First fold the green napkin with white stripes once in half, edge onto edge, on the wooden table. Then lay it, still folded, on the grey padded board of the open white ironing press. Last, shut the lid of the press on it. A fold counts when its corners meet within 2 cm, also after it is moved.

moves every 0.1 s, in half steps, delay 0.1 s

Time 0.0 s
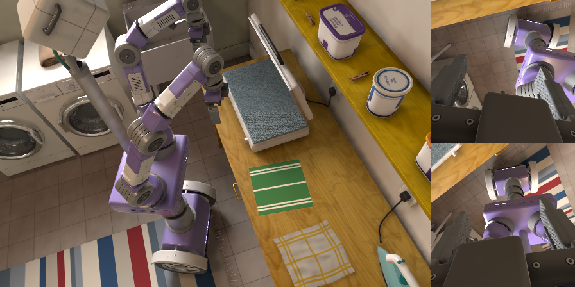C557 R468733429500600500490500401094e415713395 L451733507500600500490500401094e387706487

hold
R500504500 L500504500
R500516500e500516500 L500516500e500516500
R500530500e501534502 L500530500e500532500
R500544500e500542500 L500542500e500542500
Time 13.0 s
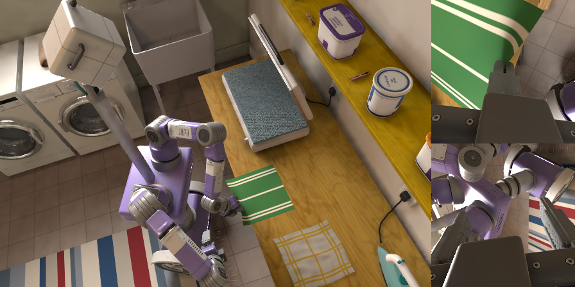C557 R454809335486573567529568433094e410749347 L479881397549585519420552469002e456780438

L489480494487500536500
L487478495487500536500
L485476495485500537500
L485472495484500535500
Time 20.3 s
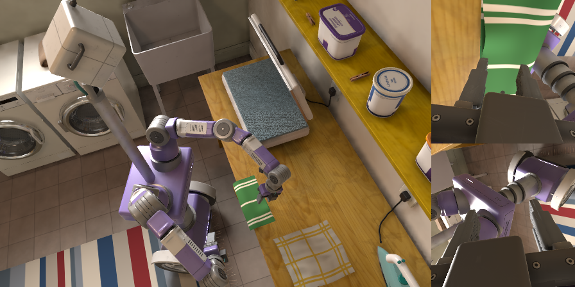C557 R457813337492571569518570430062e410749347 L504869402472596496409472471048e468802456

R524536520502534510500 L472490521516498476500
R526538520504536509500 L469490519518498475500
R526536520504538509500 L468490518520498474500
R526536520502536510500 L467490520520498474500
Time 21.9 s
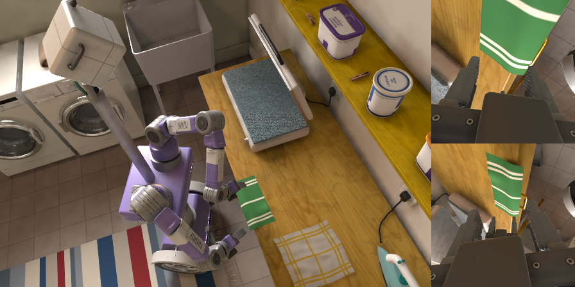C557 R476845353542571556432566467062e412748351 L476869418542578546424558471062e455773447

R522572543508512488500 L475518513517496473500
R518586553509504479500 L482528510517496473500
R511590558508500477500e571562477 L485544506514498472500
R507588558509500475500e576576475 L491552504512500471500
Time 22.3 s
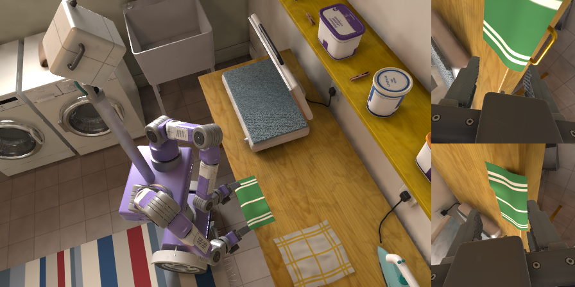C557 R480860363553564556436573477062e420754348 L471874420555561556439576478062e452778434

R507588558510500472500 L499554503510500472500
R509584548510500472500 L503550501510500472500
R513578536510500472500 L503544501510500476500
R518560527509502475500 L510532504506500484500e494548476
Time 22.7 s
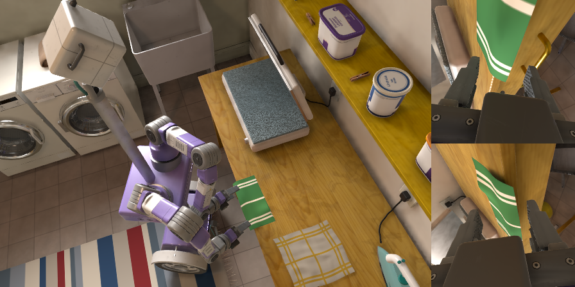C557 R482879374564548560452586483062e436773342 L471885420567544560456589484062e449793420

R527540523506502482500 L523520508502500490500e505530496
R532520519502500490500 L528510510e509512507
R532506515 L526502511e512502512
R524494510 L518494507e506490510
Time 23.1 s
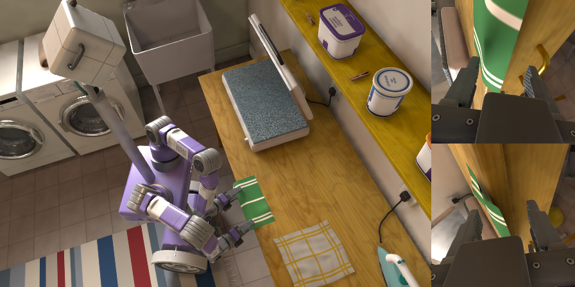C557 R488887379569538561462591486062e443789340 L475889422569538561462591486062e448800417

R510488504 L508486503500500500500e503486507
R500482500 L500474500
R497476499 L498466501
R500474500 L499466498
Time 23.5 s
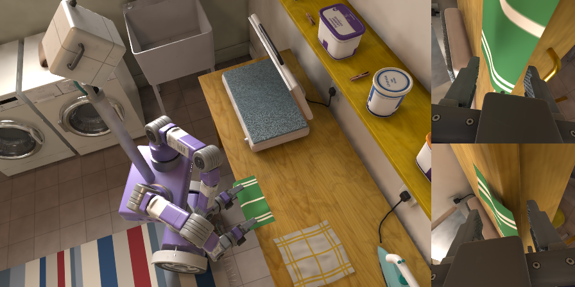C557 R490884380569538561461591486062e444787341 L477885423569538561462591486062e450797419

R500476500 L499470498
R500484500 L500480500
hold
hold
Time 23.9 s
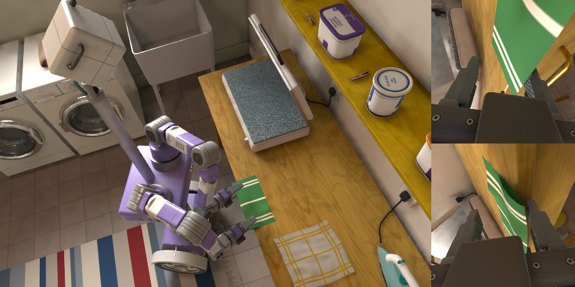C557 R490879380569538561462591486062e442783342 L477880423569538561462591486062e449792421

L500500500
R499500498500500500460 L500500500500500500460
R499500498500500500460 L500500500500500500460
R500500500500500500460 L500500500500500500460
L500500500500500500460
R500500500500500500460 L500500500500500500460
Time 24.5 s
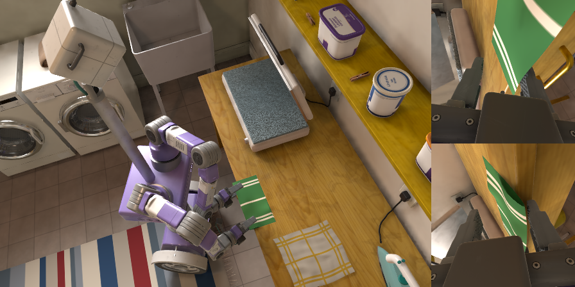C557 R490879379569538561461591486056e442782342 L477880423569538561462591486045e449791421

R500500500500500500460 L500500500500500500470
R500500500500500500472
hold
hold
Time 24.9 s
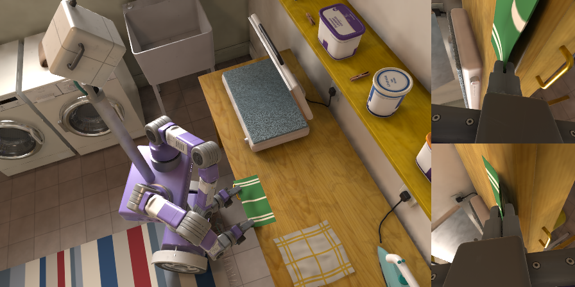C557 R490879379569538561461591486002e442782342 L477880423569538561462591486002e449791421

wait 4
R497500499
L498500501
L497500499
hold
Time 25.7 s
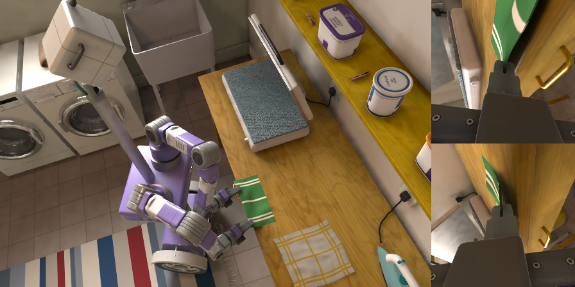C557 R490879379569538561461591486002e441782342 L477880423569538561462591486002e449791421

hold
hold
hold
R507482501 L508482503
R515460505499500503500 L515460505499500503500
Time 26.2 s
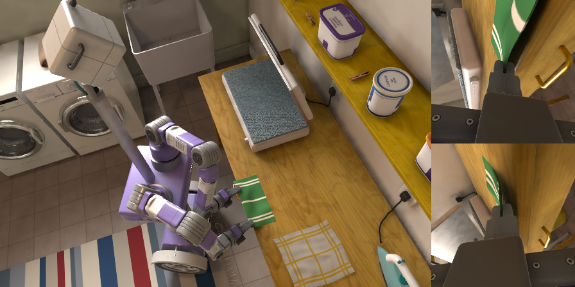C557 R490879379569538561461591486002e441782342 L477879423569538561462591486002e449791420

R518442507498500505500 L520442507499500507500
R524432510497500508500 L523432508497500508500
R532422510497500508500 L531424511497500508500
R540416512498500510500 L540418512497500508500e498434564
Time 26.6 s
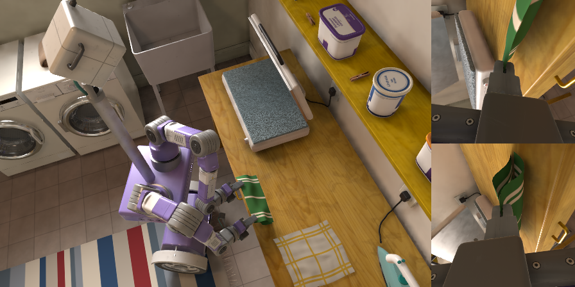C557 R495866381567542561458589485002e437771345 L481866424568542560458589484002e449780427

R545418514498500510500 L545420514497500508500e497440566
R546424516497500508500 L546424516497500508500e493448561
R542436513499500507500 L542434513499500507500
R535448511498500505500 L535448511499500507500
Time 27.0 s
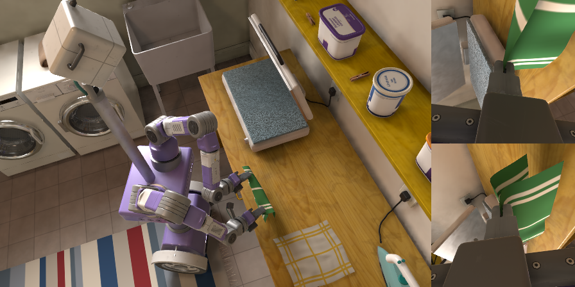C557 R504849384564548560452586483002e428758352 L491849427565548559452586482002e448767441

R520470507499500503500 L520472507
L507490501
R500500500
hold
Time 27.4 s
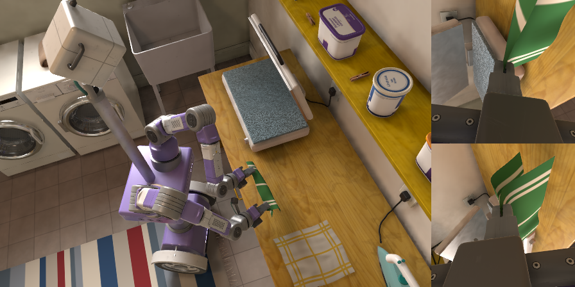C557 R508844385563549560450585482002e426755354 L494844428564550559450585482002e447763446

R500500500
hold
hold
hold
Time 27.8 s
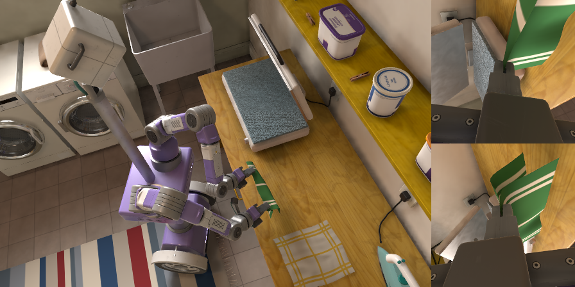C557 R508844385563549560450585483002e426755354 L494844428564550559450585482002e447763446

hold
hold
hold
hold
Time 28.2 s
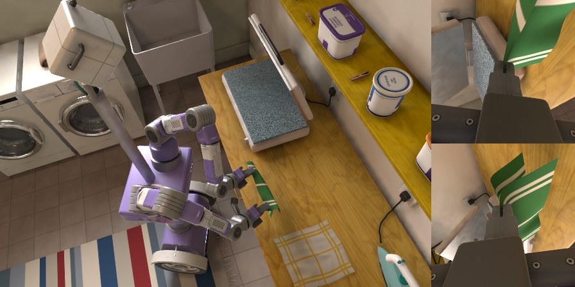C557 R508844385563549560450585483002e426755354 L494844428564550559450585482002e447763446

hold
hold
R517484510500500504500 L517486510499500503500
R535470522499500507500 L536472519498500505500
R547460528497500508500 L547462528498500505500
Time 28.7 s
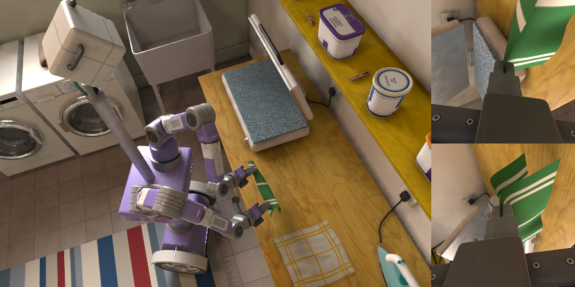C557 R510842386562550560449584482002e426755355 L497842429563550559449584482002e447762447

R550460531498500505500 L548460532498500505500
R552458537498500505500 L550458537499500507500
R552458547499500507500 L554458547499500507500
R552460563499502507500 L554460562498500505500
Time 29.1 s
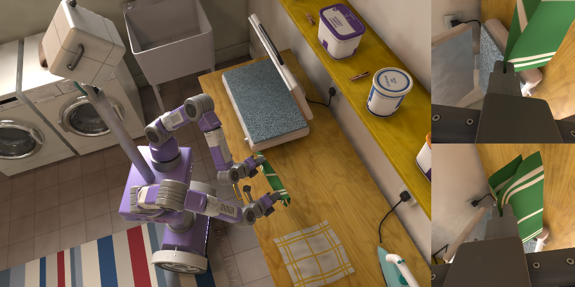C557 R521833393560554559445581481002e428753360 L508833436560554558445581481002e446758456

R548464573498502505500 L550464572
R539472583e521502554 L542472584499502503500
R534478592e519504555 L534480592
R528486599e518506553 L528486599
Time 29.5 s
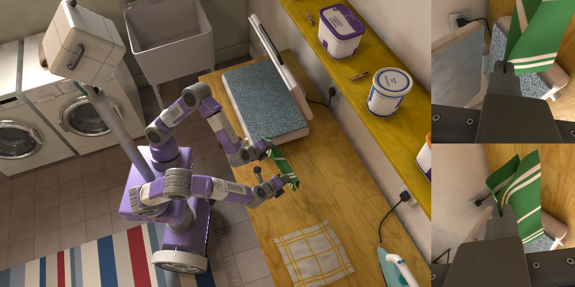C557 R531826410558557558442579480002e432754371 L518826453559556557443580480002e444754468

R522492599e515508552 L523492601
R516494600e514508553 L517494601
R510494602502502499500e510508554 L510494602
R504494602501502497500 L506494602501500497500
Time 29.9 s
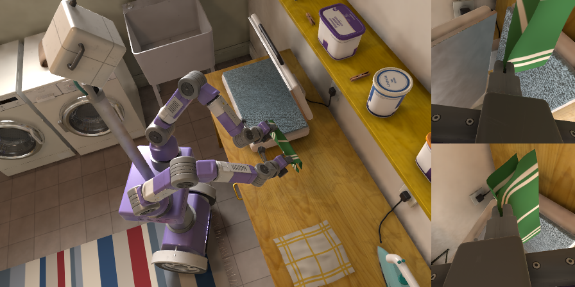C557 R536824431559557558442579480002e436755382 L523825475559556557443580480002e440751480

R500496602500502496500 L501498601500500496500
R497498601502500495500 L497498601502502495500
R493500603503500497500 L493500603
R491500603500500496500 L493500603501500497500
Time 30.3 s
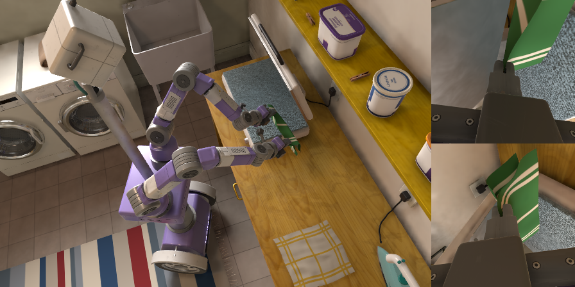C557 R536824453561555558444581482002e438758393 L523824497562554557445582482002e433749489

R490500604500500496500 L491500603500500496500
R491500602503500497500 L491500602500500496500
R492500599503502497500 L492500599500500496500
R492500594500502496500 L492500594503500497500
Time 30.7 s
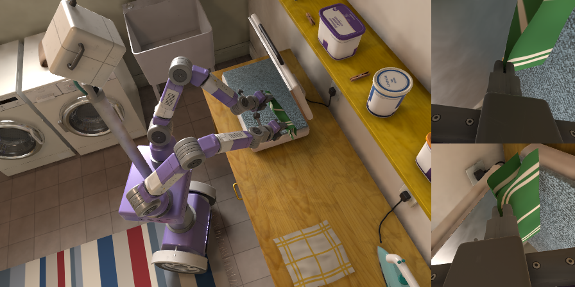C557 R534824476562552558447583483002e439761405 L521824519563552558448583482002e427747497

R492500590500500496500 L493500592503500497500
R492500584 L494498585
R493500577501500497500 L495500576501500497500
R495500571502500495500 L494502570500500496500
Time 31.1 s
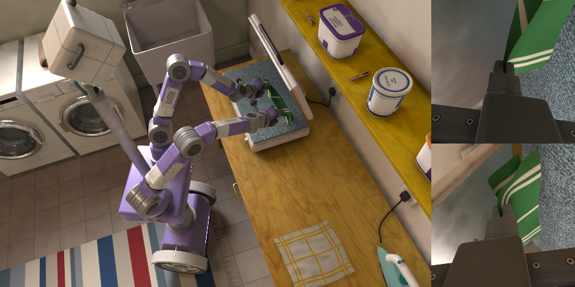C557 R532824495563551558449584483002e436767421 L520824538564550558449585483002e424748502

R500504563 L498506564500502496500
R508516549502502495500 L508516549502500495500
R515526535501502493500 L515526535502500495500
R521532519504500494500 L521530519503500492500
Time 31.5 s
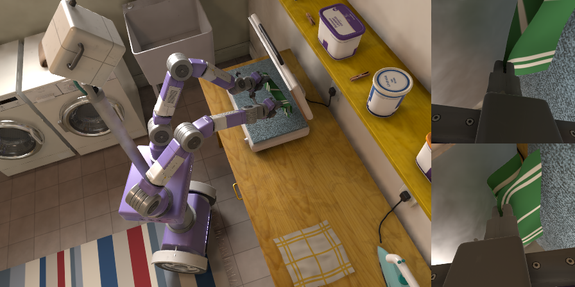C557 R533826507566548558452586484002e433776433 L521826550566547558453587484002e425750506

R522530510504500494500 L522528510503500492500
R518524506502500495500 L517526504502500495500
R513518505500500496500 L512520504500500496500
R508512503 L506510504
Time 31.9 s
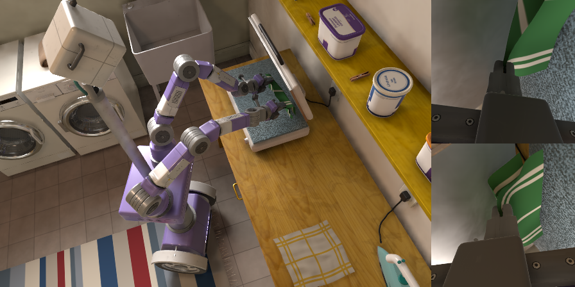C557 R537832509568544559455588486002e438784433 L525832553568543559456589485002e430755509

hold
hold
hold
hold
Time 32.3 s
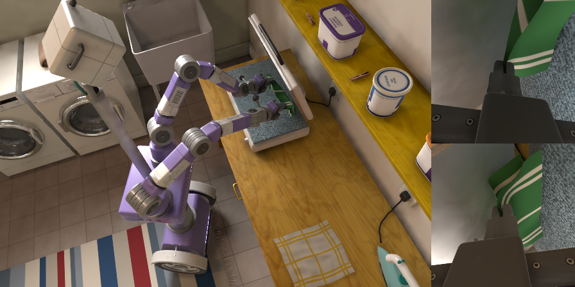C557 R538833510568543559456589486002e439786433 L525833553568543559457589485002e432756509

hold
hold
hold
L500500500
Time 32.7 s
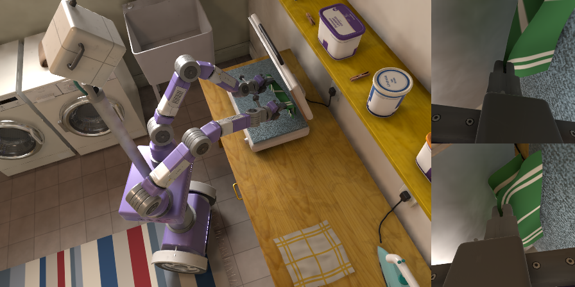C557 R538833510568543559456589486002e439786433 L525833553568543559457589485002e432756509

hold
R499504498502500499500 L499504498
R494516496 L497512497
R491524495 L492520497503502501500
R482524493e545510436 L482524493
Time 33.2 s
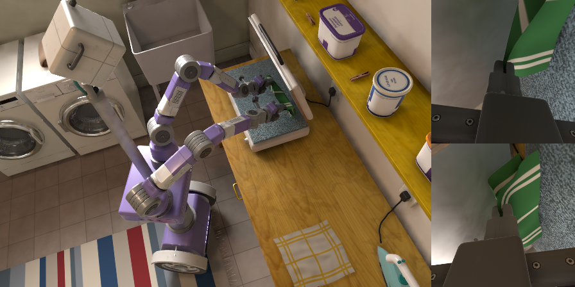C557 R537836509568543559456589486002e442786429 L525835553569543559457589485002e432757509

R469522489e542506430 L468524490500500500500
R456514488e530496437 L455520486
R444510486e518486449 L445516484
R440514486499498503500e510484457 L441518484499500503500
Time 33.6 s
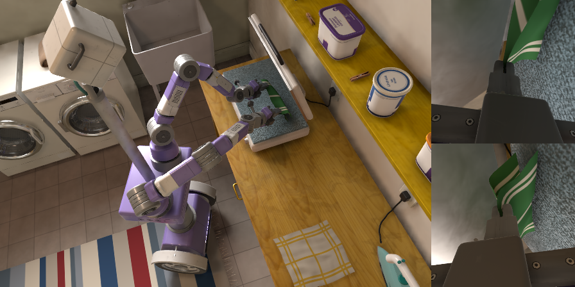C557 R529840507568543559456589486002e450787415 L517840550569542559457589486002e430757510

R441518484498498505500 L443522483498500505500
R460516488 L460516488498500505500
R482510494
R496504502 L498502501
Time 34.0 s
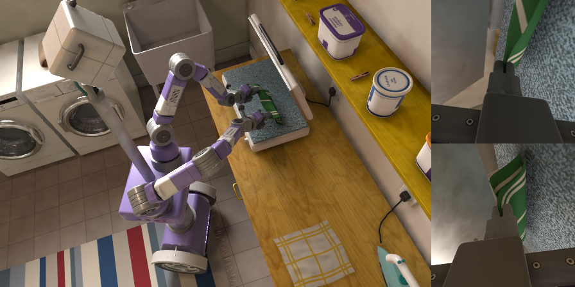C557 R519843504567544560455588485002e452784408 L507843547568545558454588485002e426754511

hold
hold
hold
hold
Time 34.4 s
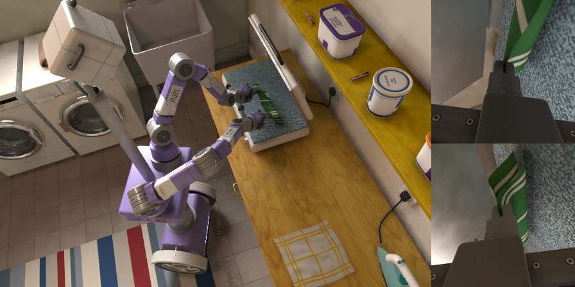C557 R519843504567545560455588485002e452784408 L507843547567545558454588485002e426754511

hold
hold
R477516492497502508500 L477514492499500507500
R455532486494502516500 L455530486497500514500
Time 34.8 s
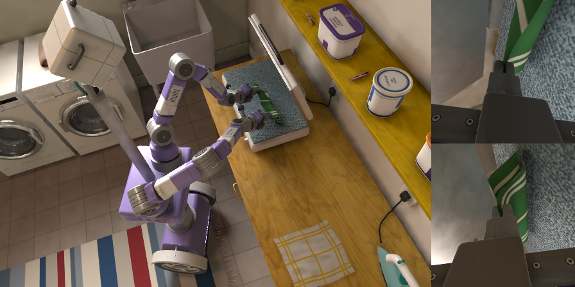C557 R519843504567545559454587485002e452784408 L507843547567546558454587485002e426754511

R445538484492502523500 L444538485493500520500
R449542482492502527500 L446540486491498525500
R456540484491500530500 L455538486491498530500
R465534489489498531500 L467534488492500532500
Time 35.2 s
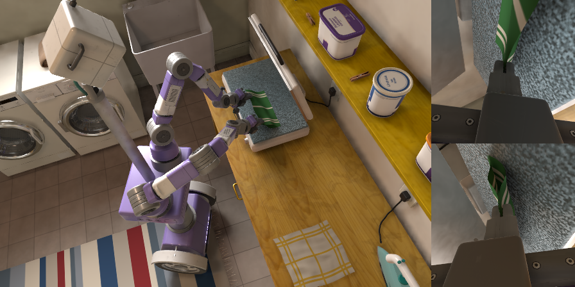C557 R508852500558559556439577481002e450779408 L495852544558558556441578481002e424752510

R473526492490500528500 L472530490490500528500
R476522495492500523500 L475526493490500524500
R482520493495502519500 L481520495493500520500
R484516494496500517500e514512488 L487514495496500517500
